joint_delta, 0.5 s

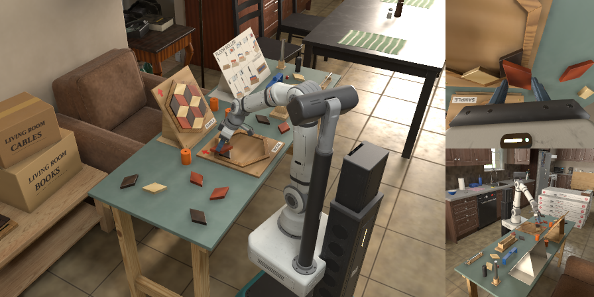R joints 8 1 125 22 37 -49, 500 -12 78, 35 17 -92, -43 90 1, 50. Torso joints 302. Base. Camera -551 1069 1179, 56 -58 -60, -72 -69 0

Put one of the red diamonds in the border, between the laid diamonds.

R584537483494473526490
